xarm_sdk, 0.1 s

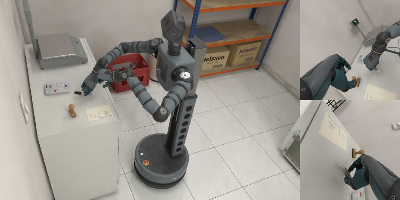R 543 -164 859, 44 -22 -87, 50 87 4, 6, tips 16 30 124, 16 57 126, 7 45 65, -10 43 58, -22 41 52. L 486 -5 1053, 27 -30 -91, -62 67 -41, 22, tips 15 -21 124, 15 -73 125, 7 -44 74, -10 -40 66, -21 -39 59. Camera 770 1170 2011, -34 -67 -66, -92 38 9
right.set_servo_cartesian([543.3, -164.1, 859.2, 177.4, 29.5, 148.7])
right.set_gripper_position(54)
right.move_thumb(15.7, 29.9, 124.2)
right.move_index(16.2, 57.5, 125.7)
right.move_middle(6.8, 44.5, 64.6)
right.move_ring(-9.8, 42.8, 57.6)
right.move_little(-22.0, 41.0, 52.4)
left.set_servo_cartesian([486.2, -4.8, 1052.6, -156.1, -0.3, -137.4])
left.set_gripper_position(196)
left.move_thumb(14.9, -21.1, 124.2)
left.move_index(14.8, -72.6, 124.8)
left.move_middle(6.6, -43.9, 74.0)
left.move_ring(-9.6, -40.0, 65.6)
left.move_little(-21.5, -39.2, 59.2)

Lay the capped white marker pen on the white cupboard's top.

right.set_servo_cartesian([543.0, -163.8, 845.6, 179.7, 32.1, 152.0])
right.set_gripper_position(0)
right.move_thumb(16.4, 36.5, 122.8)
right.move_index(16.9, 50.2, 123.6)
right.move_middle(6.8, 44.5, 63.9)
right.move_ring(-9.8, 42.9, 57.6)
right.move_little(-21.2, 41.5, 51.7)
left.set_servo_cartesian([486.1, -4.9, 1052.7, -156.1, -0.3, -137.4])
left.set_gripper_position(193)
left.move_thumb(14.8, -21.0, 124.2)
left.move_index(14.9, -72.3, 124.8)
left.move_middle(6.6, -43.9, 74.1)
left.move_ring(-9.6, -40.0, 65.7)
left.move_little(-21.3, -39.3, 59.2)
